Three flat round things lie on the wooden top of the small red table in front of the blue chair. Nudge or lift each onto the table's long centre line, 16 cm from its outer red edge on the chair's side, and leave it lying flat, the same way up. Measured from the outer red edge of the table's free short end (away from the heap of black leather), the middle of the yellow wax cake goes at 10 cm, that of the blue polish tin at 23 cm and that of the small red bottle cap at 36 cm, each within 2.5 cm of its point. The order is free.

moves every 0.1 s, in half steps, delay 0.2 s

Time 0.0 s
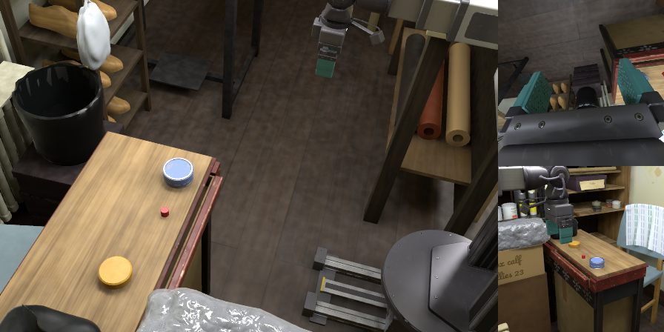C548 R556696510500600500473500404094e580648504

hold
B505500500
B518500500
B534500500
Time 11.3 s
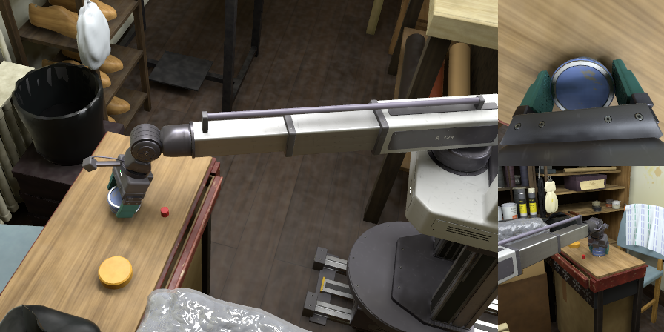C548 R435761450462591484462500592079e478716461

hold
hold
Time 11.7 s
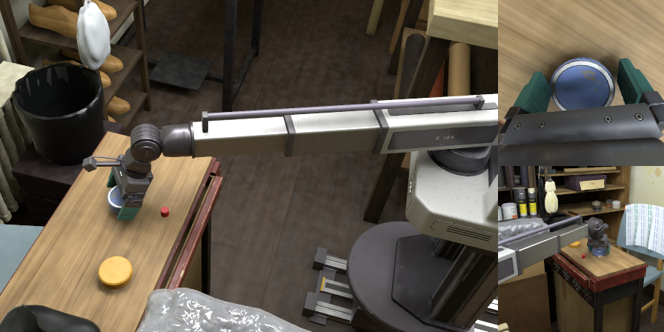C548 R435761450462591484462500592094e478717461

hold
R500498500
R500486500e502486500
R500470500e500470500
R500456500e502458500
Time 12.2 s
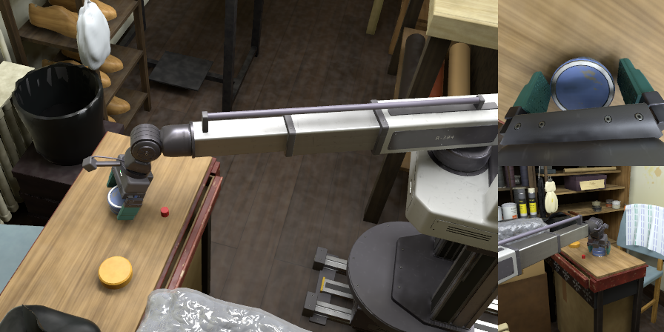C548 R435761450462591484462500592094e478716461

R500456500e500456500
R500464500e502466500
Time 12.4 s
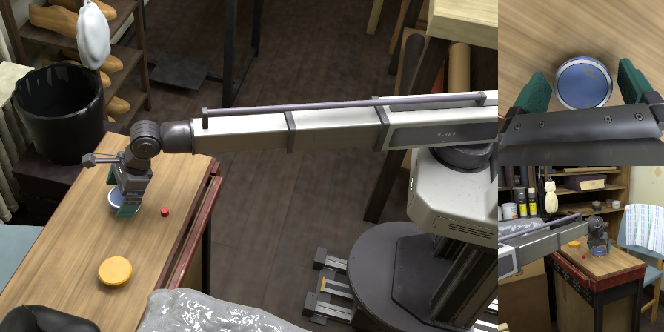C548 R435757449462591484462500592094e478714461

hold
hold
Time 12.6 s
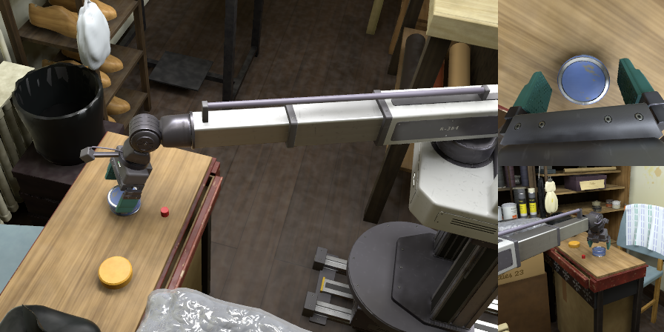C548 R435752449462591484462500592094e478709461

hold
hold
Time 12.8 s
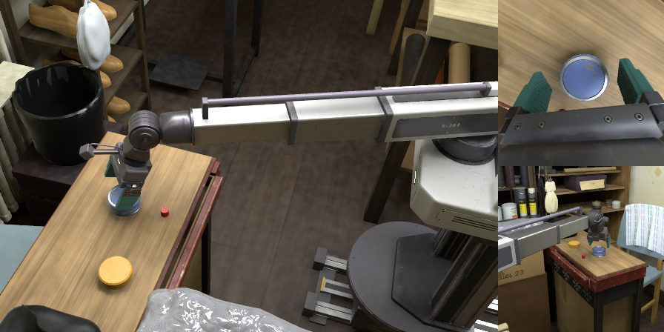C548 R435751449462591484462500592094e478707461

hold
R520500495500498500460
R541498491500498502460
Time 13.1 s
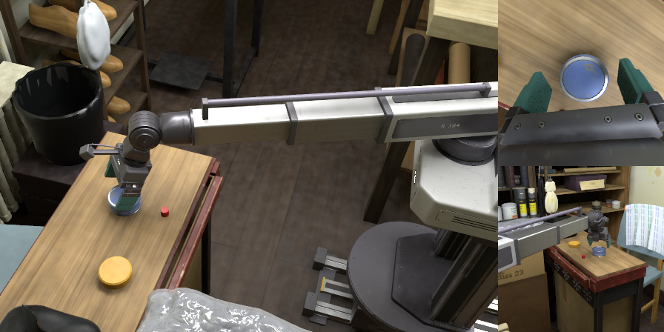C548 R435751449462591484462500592094e478707461

R560498484498496502460
R570498481498496502500
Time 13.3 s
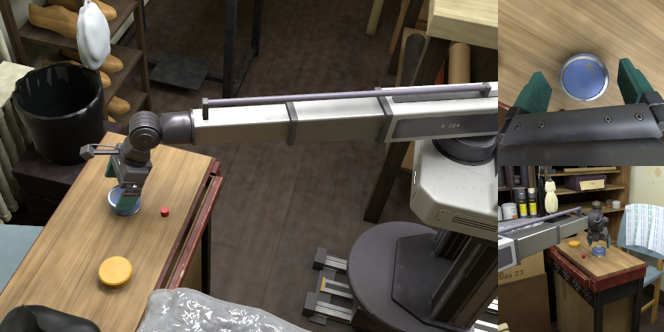C548 R436751449462591484461500592094e479707461

R576498478498496500460
R572498478498496500462
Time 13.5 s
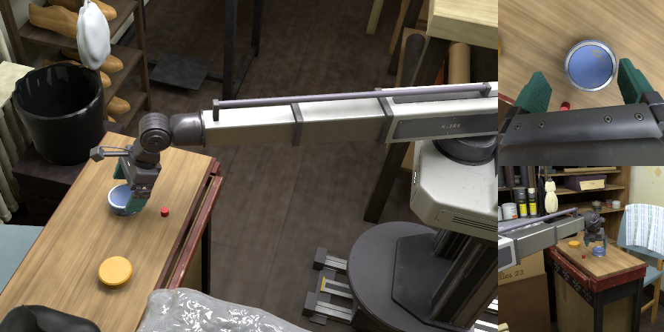C548 R442751448461591483460500592093e485707460

R558500484500496502500
R543500488500496502500
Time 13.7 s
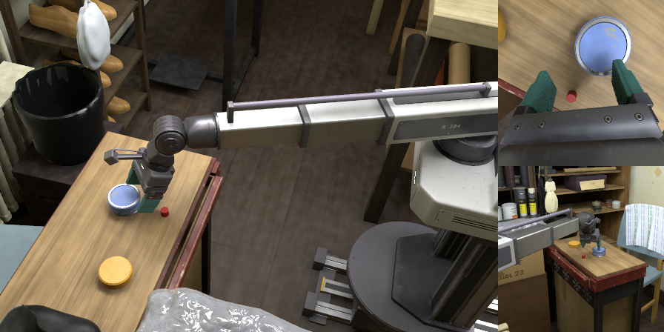C548 R450751445461590482459500591075e493707459

R523500493
hold
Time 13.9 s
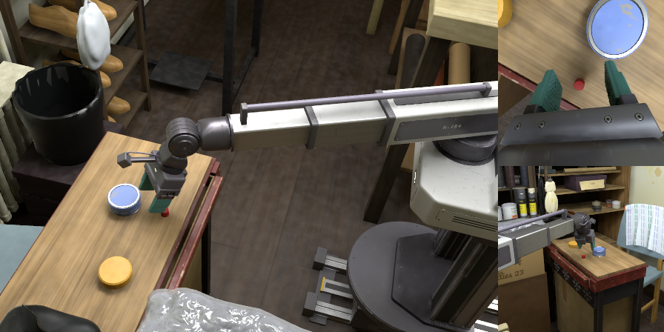C548 R456751444460590482458500591057e500707458

hold
hold
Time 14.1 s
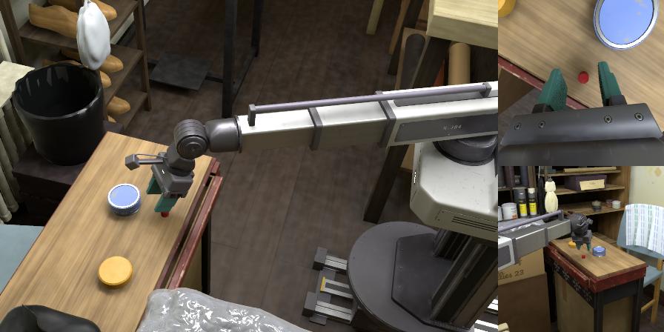C548 R459751443460590481457500590046e503707457

hold
R500504500
R500518500e500518500
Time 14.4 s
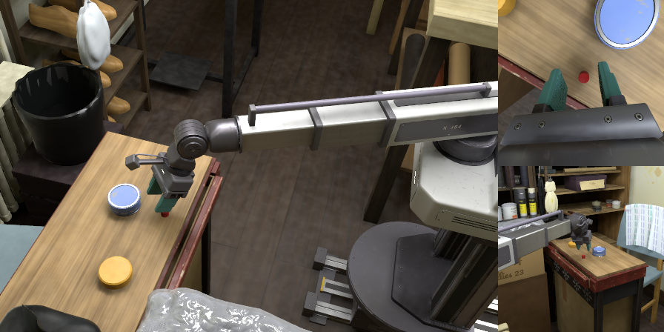C548 R459751443460590481457500590046e503707457

R500536500e500534500
R500546500e498546500
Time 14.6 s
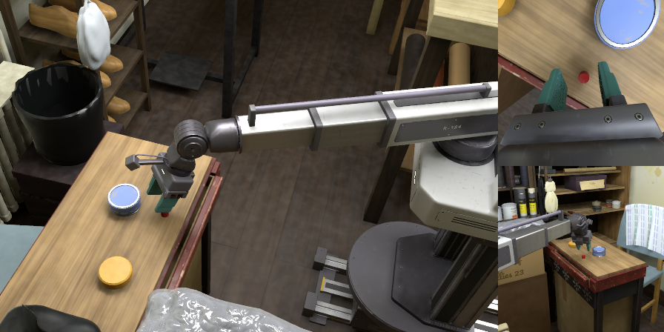C548 R459751443460590481457500590046e503707457

R500546500e500546500
R500534500e500534500
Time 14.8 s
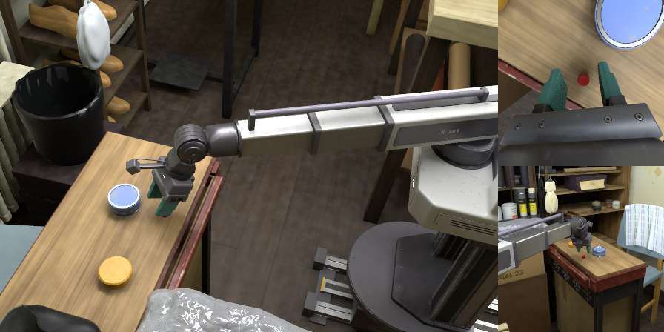C548 R459755443460590481457500590046e503710457

hold
hold
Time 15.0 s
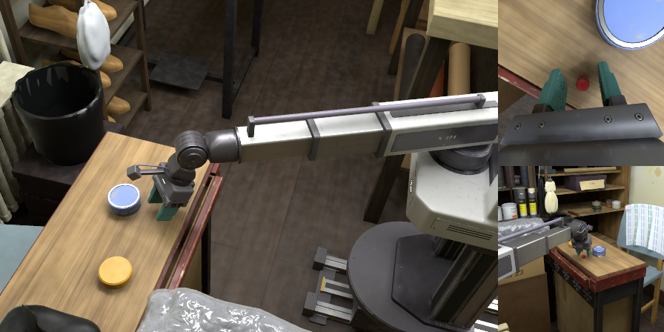C548 R459760443460590481457500590046e503715457

hold
R500500500
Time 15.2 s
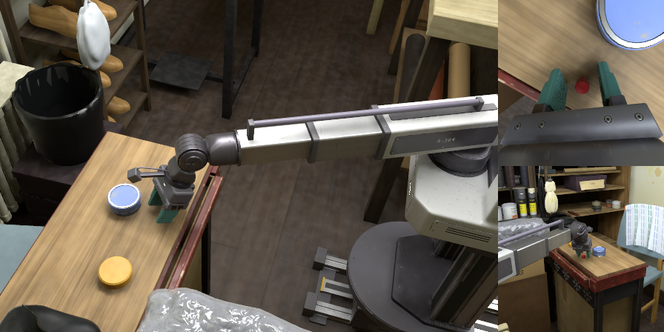C548 R459761443460590481457500590046e503718457

hold
hold
R500502500500500500470
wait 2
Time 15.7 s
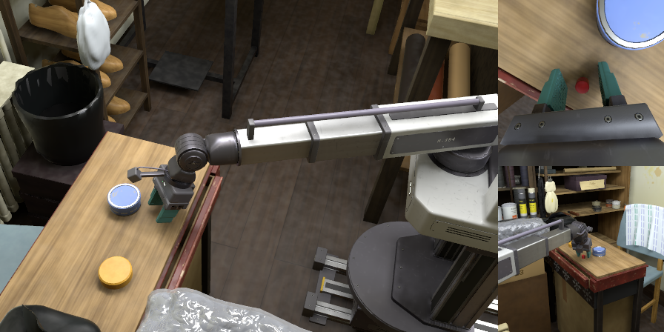C548 R459761443460590481457500590046e503717457

hold
hold
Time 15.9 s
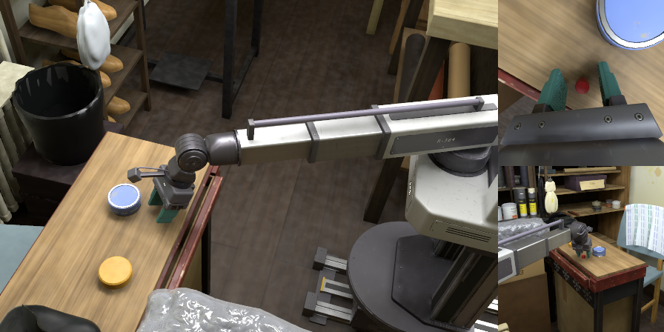C548 R459761443460590481457500590045e503717457

hold
hold
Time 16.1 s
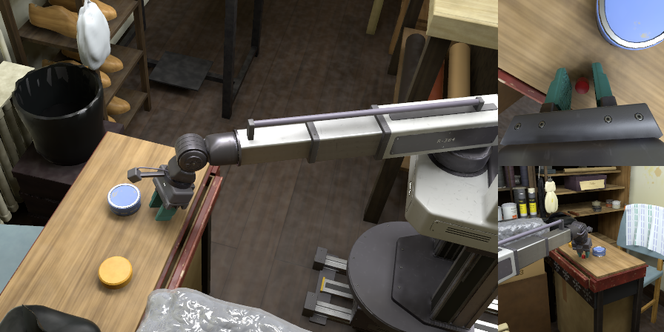C548 R459761443460590481457500590032e503717457

hold
R494494489497500506495
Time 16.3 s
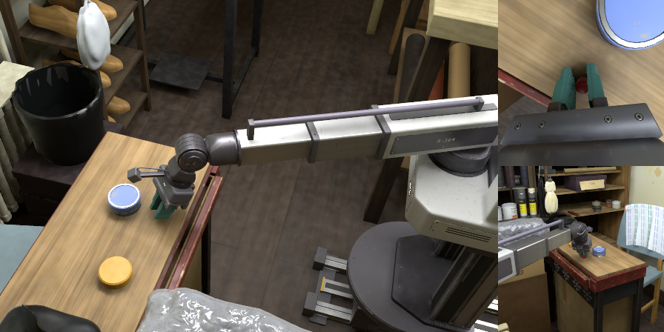C548 R459761443460590481457500590019e503717457

R486484472492498515500
R469482452490496517500
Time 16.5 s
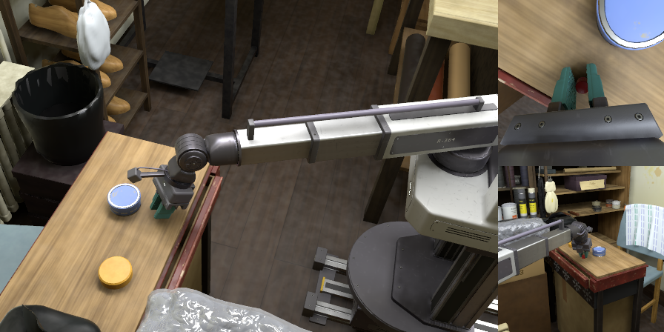C548 R459761443460590481457500590019e503717457

R447488436493494511500
R423498435
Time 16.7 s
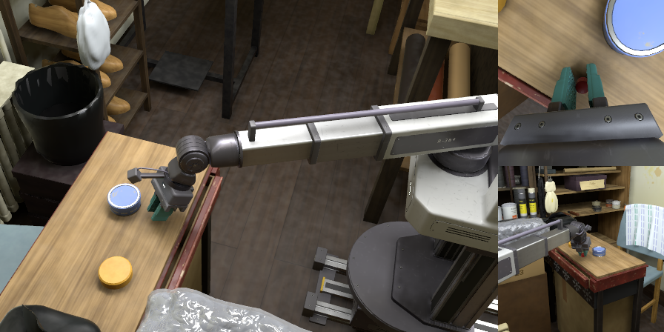C548 R457759439455586478456500590019e503717456

R410500443498496502500
R405500454500494500500
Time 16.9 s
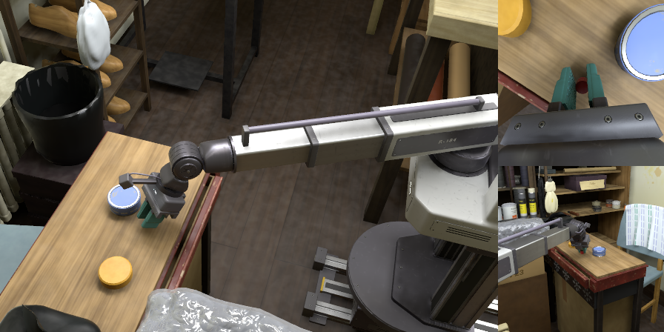C548 R451758432453585475454500589019e500717452

R403500454500494500500
R420506456503496496500
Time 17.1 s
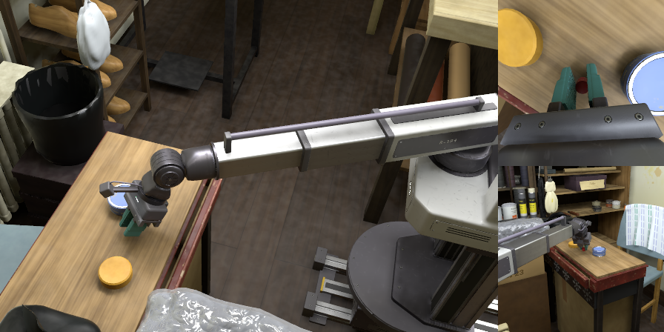C548 R441759427453584475453500588019e491717446

R447514463508496485500
R475516475510498483500
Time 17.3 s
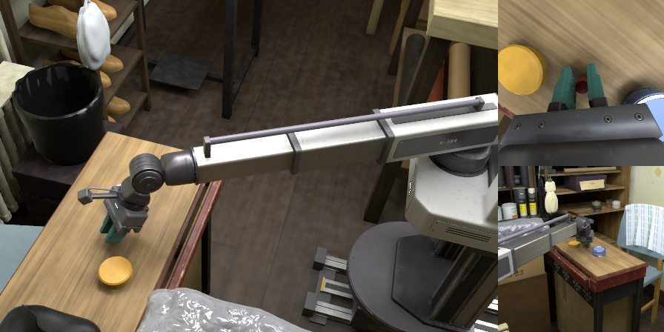C548 R431759422454585474451500587019e480717442

hold
hold
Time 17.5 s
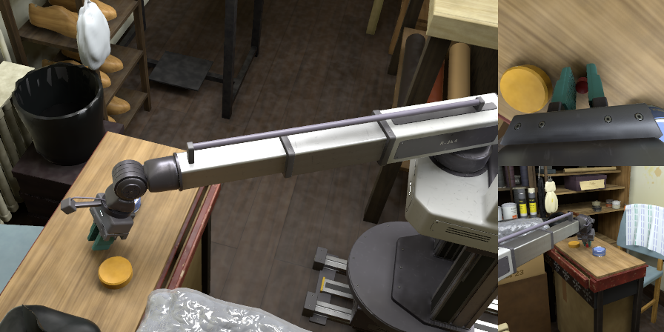C548 R427760418460588476450500587019e472717438

R500500502
hold
